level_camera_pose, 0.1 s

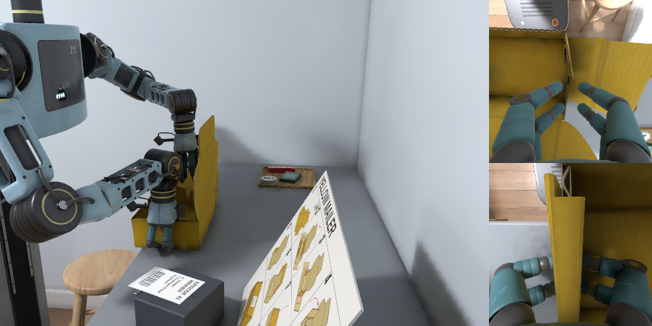R -194 506 950, -2 100 0, 9 0 100, 3, tips 19 -10 107, 19 9 106, -19 9 105, -19 -11 105. L -161 397 1199, 7 100 -2, 7 1 100, 21, tips 19 18 130, 19 -19 130, -19 -17 131, -19 19 131. Base. Camera 501, 0 28 96, 100 0 0
R451626488498600500509500600003t500500500i500500500m500500500r500500500 L460599550507600498507501600021t500500500i500500500m500500500r500500500 B500500500

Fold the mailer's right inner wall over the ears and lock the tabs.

R451627488497600500509500600000t500507495i500490491m500490492r500511492 L459588554499599483509517598024t500502501i500499501m500496501r500501501
